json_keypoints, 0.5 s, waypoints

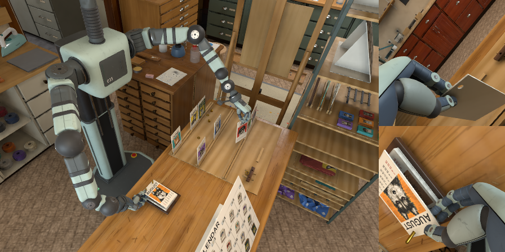R 476 -247 55, -2 99 -16, 10 -16 -98, 14, tips 13 26 104, 20 53 105, 6 53 105, -8 33 52. L 676 318 185, 23 -7 -97, -97 6 -23, 0, tips 12 -31 104, 21 -39 105, 7 -42 105, -9 -37 47. Base. Camera 915 -620 1048, -37 61 -71, 83 55 4
{"right": {"points": [477.6, -365.4, 74.8, 474.0, -244.3, 72.0, 477.5, -249.9, 38.2], "thumb": [13.0, 26.2, 104.4], "index": [20.3, 53.2, 104.7], "middle": [5.6, 53.0, 104.7], "ring": [-8.2, 32.7, 51.9]}, "left": {"points": [648.1, 325.9, 301.6, 665.9, 318.3, 182.7, 685.3, 317.0, 187.4], "thumb": [12.2, -31.2, 104.1], "index": [20.8, -39.2, 104.6], "middle": [6.6, -42.0, 105.1], "ring": [-8.5, -36.6, 46.5]}, "base": [0.0, 0.0, 0.000]}

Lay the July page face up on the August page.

{"right": {"points": [484.9, -361.7, 98.0, 489.6, -240.6, 99.9, 490.7, -244.9, 66.1], "thumb": [12.3, 26.3, 104.1], "index": [20.3, 53.1, 104.8], "middle": [5.6, 52.5, 105.1], "ring": [-8.2, 33.2, 54.4]}, "left": {"points": [622.2, 338.1, 324.2, 655.2, 318.5, 210.1, 673.3, 314.2, 217.9], "thumb": [15.0, -47.2, 98.1], "index": [17.2, -31.9, 101.3], "middle": [4.3, -35.3, 101.2], "ring": [-8.5, -36.7, 46.6]}, "base": [-0.1, -0.1, 0.000]}
